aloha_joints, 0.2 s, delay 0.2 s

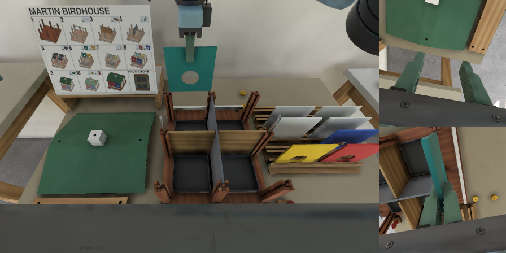R joints 136 2 -104 59 -66 90 -36, 575 -1 1072, 0 0 -100, 100 1 0, 5. L joints 146 72 -100 107 -75 107 -52, 424 410 1103, -1 1 -100, -100 -2 1, 50. Torso joints 421. Base. Head 0 56. Camera 178 0 1317, 57 0 -82, 0 -100 0
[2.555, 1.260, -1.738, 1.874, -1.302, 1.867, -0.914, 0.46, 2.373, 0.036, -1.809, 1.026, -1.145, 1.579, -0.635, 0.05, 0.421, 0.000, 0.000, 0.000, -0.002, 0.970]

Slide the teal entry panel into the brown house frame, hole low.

[2.555, 1.260, -1.738, 1.874, -1.302, 1.867, -0.914, 0.46, 2.362, 0.041, -1.813, 1.048, -1.153, 1.562, -0.622, 0.00, 0.421, 0.000, 0.000, 0.000, -0.002, 0.970]
